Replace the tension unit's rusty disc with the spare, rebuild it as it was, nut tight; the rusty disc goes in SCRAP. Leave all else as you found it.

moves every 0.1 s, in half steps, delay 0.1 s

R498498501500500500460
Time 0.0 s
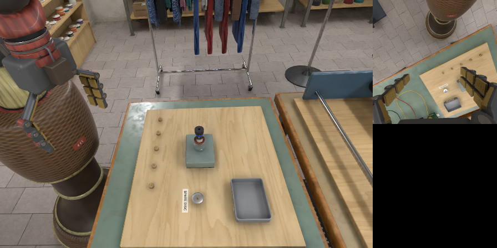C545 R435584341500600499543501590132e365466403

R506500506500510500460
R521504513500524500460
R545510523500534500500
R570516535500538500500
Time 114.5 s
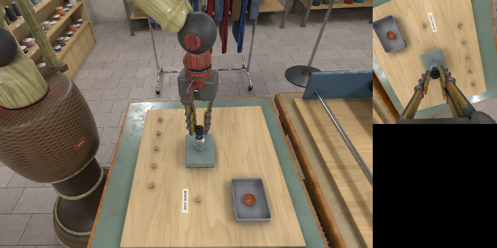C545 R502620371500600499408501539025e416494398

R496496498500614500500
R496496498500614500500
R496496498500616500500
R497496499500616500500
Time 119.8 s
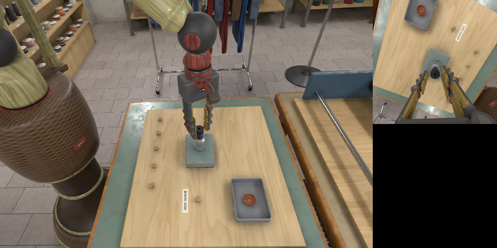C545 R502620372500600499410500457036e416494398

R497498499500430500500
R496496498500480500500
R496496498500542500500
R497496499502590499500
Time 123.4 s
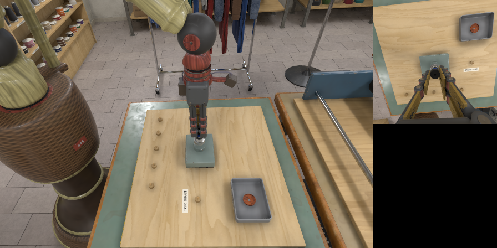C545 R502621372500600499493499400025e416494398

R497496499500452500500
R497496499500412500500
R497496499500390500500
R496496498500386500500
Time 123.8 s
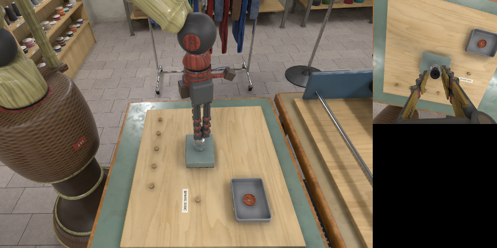C545 R502620372500600499535499406037e416494398

R496496498500386500500
R496496498500386500500
R496496498500384500500
R496496498501384502500
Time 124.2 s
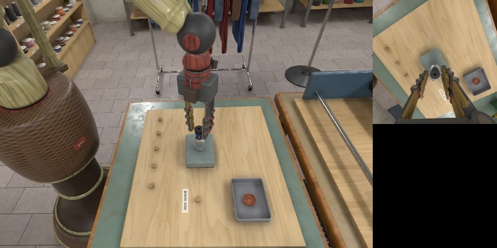C545 R502620371500600499593499463037e416494398

R497496499501386502500
R499498498500386500500
R497498499500386500500
R497496499500384500500
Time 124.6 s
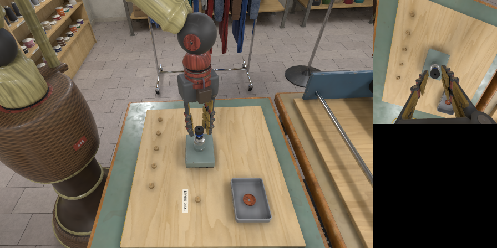C545 R502621371500600499590500544037e416494398

R497496499500384500500
R499496498500386500500
R499496498500386500500
R499496498500386500500
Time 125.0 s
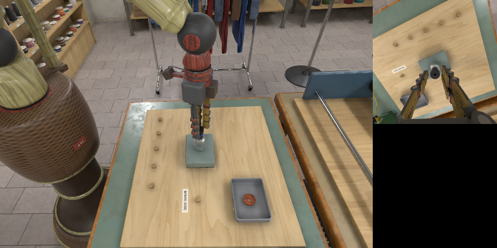C545 R502620371500600499528501596037e416494398

R497498499500386500500
R497498499500386500500
R497496499500384500500
R497496499500384500500
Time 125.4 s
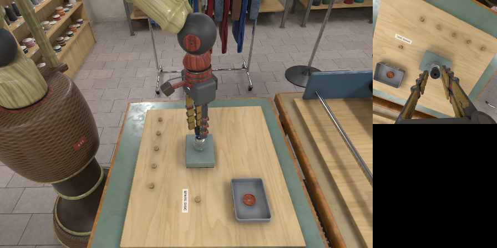C545 R502621371501600499448501585037e416494398

R497496499500386500500
R496496501500386500500
R497496502500386500500
R498496501500386500500
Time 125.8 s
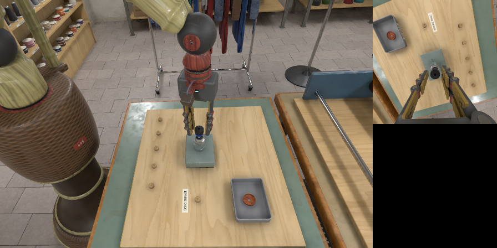C545 R502620371500600499402501518037e416494398

R497496499500384500500
R497496499500384500484
R494498499500386500500
R496498501500394500500
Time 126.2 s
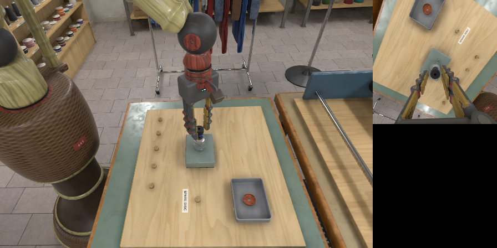C545 R502620372500600499421500439037e416494398

R497496499500430500500
R497496499500480500500
R497496499500542500500
R497496499500588500500
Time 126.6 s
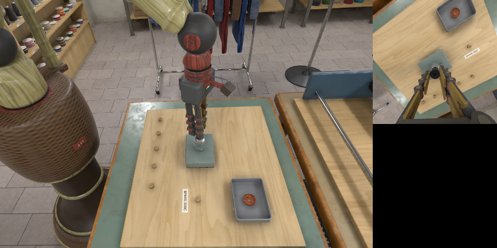C545 R502620372500600499447499415026e416494398

R497496499500610500500
R497496499500616500500
R497496499500616500500
R497496499499616498500
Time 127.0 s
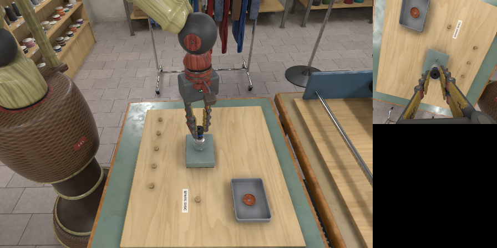C545 R502620371500600499405500468025e417494398

R497496499499614498500
R497496499500614500500
R497496499502616499500
R497496499502616499500
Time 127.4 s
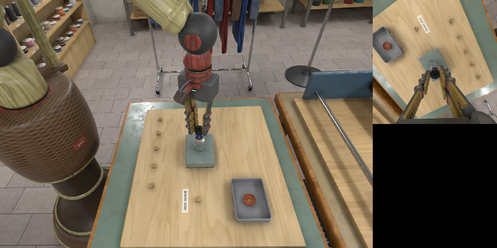C545 R502620371500600499418500557025e417494398

R497496499502616499500
R496496498499614498500
R496496498500614500500
R497496499500616500500
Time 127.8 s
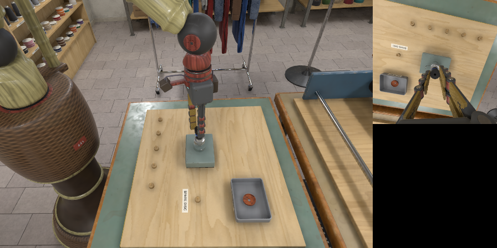C545 R502620371500600499477501597025e416494398

R497496499500616500500
R497496499499614498500
R496496498499614498500
R496496498500616500500
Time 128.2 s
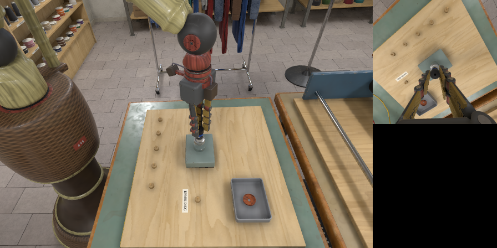C545 R502621371500600499565500576025e416494398

R496498498500616500500
R497498499500616500500
R497496499499614498500
R497496499499614498500
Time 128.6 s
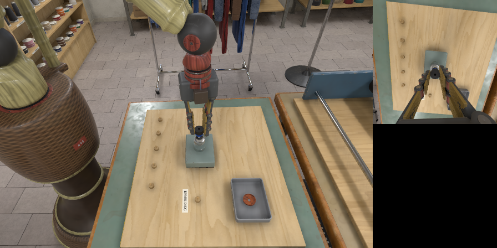C545 R502621371500600500600500502025e417494398

R497496499500616500500
R497496499500616500500
R497498499500614500500
R497498499500614500500
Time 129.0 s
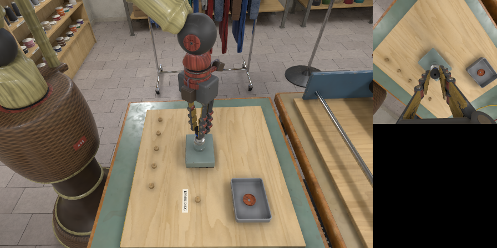C545 R502621372500600500569500428025e416494398

R497496499500616500500
R497496499500608500500
R497496499500568500500
R497496499500526500500
